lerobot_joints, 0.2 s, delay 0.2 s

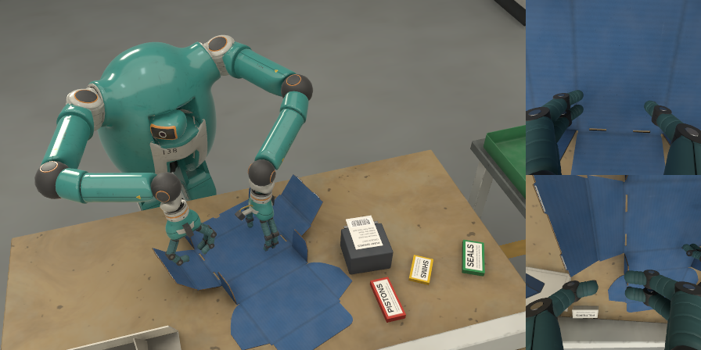R joints 95 59 -68 88 90 -82 -40, 573 -182 999, 19 9 -98, -1 100 9, 32, tips 0 -28 129, 12 21 131, -12 22 130. L joints 100 38 -88 79 99 -70 60, 530 38 890, 1 -10 -99, -100 0 -1, 86, tips 0 53 145, 12 -50 146, -12 -51 147. Torso joints 466. Base. Camera 1487 -504 2180, -62 37 -69, 55 83 -5
{"right_j1.pos": 94.6, "right_j2.pos": 58.6, "right_j3.pos": -68.5, "right_j4.pos": 87.7, "right_j5.pos": 89.8, "right_j6.pos": -82.4, "right_j7.pos": -39.7, "right_grip.pos": 26, "right_thumb_x.pos": 0.0, "right_thumb_y.pos": -27.8, "right_thumb_z.pos": 129.2, "right_index_x.pos": 11.5, "right_index_y.pos": 21.4, "right_index_z.pos": 130.6, "right_middle_x.pos": -11.5, "right_middle_y.pos": 21.9, "right_middle_z.pos": 130.3, "left_j1.pos": 100.4, "left_j2.pos": 37.8, "left_j3.pos": -88.5, "left_j4.pos": 78.8, "left_j5.pos": 99.0, "left_j6.pos": -70.5, "left_j7.pos": 60.0, "left_grip.pos": 68, "left_thumb_x.pos": 0.0, "left_thumb_y.pos": 52.7, "left_thumb_z.pos": 145.3, "left_index_x.pos": 11.5, "left_index_y.pos": -49.7, "left_index_z.pos": 146.3, "left_middle_x.pos": -11.5, "left_middle_y.pos": -51.0, "left_middle_z.pos": 146.8, "t1.pos": 466.1, "forward.pos": 0.0, "left.pos": 0.0, "turn_left.pos": 0.0}

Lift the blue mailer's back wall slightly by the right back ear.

{"right_j1.pos": 94.1, "right_j2.pos": 45.0, "right_j3.pos": -74.6, "right_j4.pos": 71.7, "right_j5.pos": 81.3, "right_j6.pos": -76.7, "right_j7.pos": -42.3, "right_grip.pos": 20, "right_thumb_x.pos": 0.0, "right_thumb_y.pos": -22.4, "right_thumb_z.pos": 129.3, "right_index_x.pos": 11.5, "right_index_y.pos": 17.4, "right_index_z.pos": 129.7, "right_middle_x.pos": -11.5, "right_middle_y.pos": 17.3, "right_middle_z.pos": 129.6, "left_j1.pos": 89.0, "left_j2.pos": 44.1, "left_j3.pos": -81.2, "left_j4.pos": 85.7, "left_j5.pos": 101.4, "left_j6.pos": -50.2, "left_j7.pos": 52.8, "left_grip.pos": 63, "left_thumb_x.pos": 0.0, "left_thumb_y.pos": 49.5, "left_thumb_z.pos": 145.4, "left_index_x.pos": 11.5, "left_index_y.pos": -46.3, "left_index_z.pos": 146.3, "left_middle_x.pos": -11.5, "left_middle_y.pos": -46.2, "left_middle_z.pos": 146.8, "t1.pos": 467.3, "forward.pos": -0.1, "left.pos": 0.1, "turn_left.pos": 0.0}
